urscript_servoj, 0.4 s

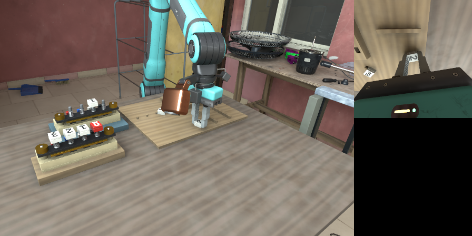R joints 33 12 100 0 68 59, 639 -381 26, 0 1 -100, 100 -4 0, 25. Camera 1017 -971 402, -55 69 -47, 77 64 5
servoj([0.5845, 0.2013, 1.7483, 0.0052, 1.1920, 1.0293])
rq_move(197)

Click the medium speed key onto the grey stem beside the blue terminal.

servoj([0.6930, 0.1656, 1.6822, -0.0025, 1.2945, 0.9727])
rq_move(255)
